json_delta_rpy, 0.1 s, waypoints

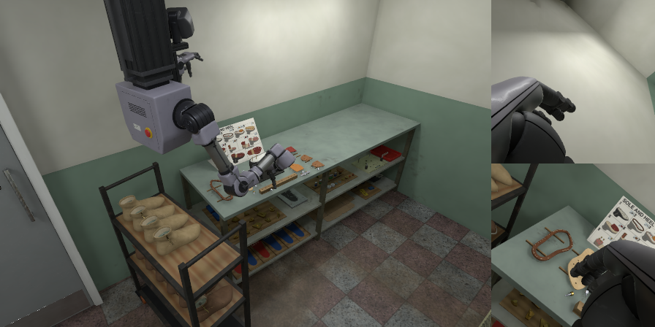R 431 -267 248, -2 5 -100, 15 99 4, 96, tips 15 -10 124, 26 104 125, 5 104 125, -11 40 66, -27 37 59. L 514 339 771, 63 20 -75, -77 -1 -64, 96, tips 15 12 123, 26 -105 124, 5 -106 125, -16 -106 122, -40 -102 103. Base. Camera -643 -1081 1232, 62 57 -54, 66 -75 -3

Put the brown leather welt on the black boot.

{"right": {"position": {"x": -0.5, "y": -0.1, "z": 0.4}, "rotation": {"roll": 0.1, "pitch": -0.1, "yaw": 0.0}, "thumb": {"thumb_x": 0.1, "thumb_y": -0.1, "thumb_z": -0.5}, "index": {"index_x": 0.0, "index_y": -0.9, "index_z": 0.0}, "ring": {"ring_x": 0.0, "ring_y": 0.0, "ring_z": 0.6}, "little": {"little_x": 0.1, "little_y": -0.3, "little_z": -0.2}}, "left": {"position": {"x": -0.1, "y": -0.3, "z": -0.9}, "rotation": {"roll": 0.0, "pitch": 0.2, "yaw": 0.1}}, "base": {"forward": 2.3, "left": -58.9, "turn_left": 15.8}}
